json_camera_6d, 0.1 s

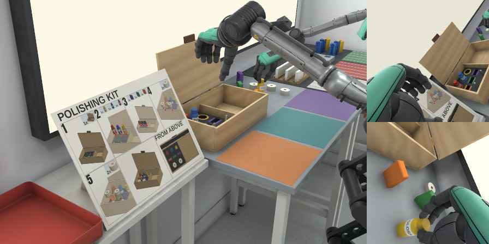R 332 -182 1743, -20 79 58, -93 3 -36, 14, tips 15 30 124, 24 60 125, 6 59 125, -10 40 60, -21 39 54. L 85 -135 1003, -11 70 71, 26 71 -66, 51, tips 15 -14 125, 21 -80 125, 4 -80 125, -12 -81 122, -28 -83 110. Base. Camera 1439, 0 -91 -42
{"right": {"position": [0.332, -0.182, 1.743], "rotation": [0.299, 0.612, -0.732, -0.933, 0.027, -0.359], "gripper": 0.014, "thumb": [0.015, 0.030, 0.124], "index": [0.024, 0.060, 0.125], "middle": [0.006, 0.059, 0.125], "ring": [-0.010, 0.040, 0.060], "little": [-0.021, 0.039, 0.054]}, "left": {"position": [0.085, -0.135, 1.003], "rotation": [0.960, -0.111, 0.256, 0.257, 0.707, -0.659], "gripper": 0.051, "thumb": [0.015, -0.014, 0.125], "index": [0.021, -0.080, 0.125], "middle": [0.004, -0.080, 0.125], "ring": [-0.012, -0.081, 0.122], "little": [-0.028, -0.083, 0.110]}, "base": [0.000, 0.000, 0.000]}

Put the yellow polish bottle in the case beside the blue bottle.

{"right": {"position": [0.332, -0.186, 1.741], "rotation": [0.299, 0.612, -0.732, -0.933, 0.026, -0.359], "gripper": 0.000, "thumb": [0.016, 0.045, 0.120], "index": [0.023, 0.052, 0.123], "middle": [0.005, 0.052, 0.122], "ring": [-0.010, 0.041, 0.057], "little": [-0.021, 0.040, 0.052]}, "left": {"position": [0.085, -0.135, 1.003], "rotation": [0.960, -0.111, 0.255, 0.257, 0.707, -0.659], "gripper": 0.052, "thumb": [0.015, -0.014, 0.125], "index": [0.021, -0.080, 0.125], "middle": [0.004, -0.080, 0.125], "ring": [-0.012, -0.081, 0.122], "little": [-0.028, -0.083, 0.110]}, "base": [0.000, 0.000, 0.000]}
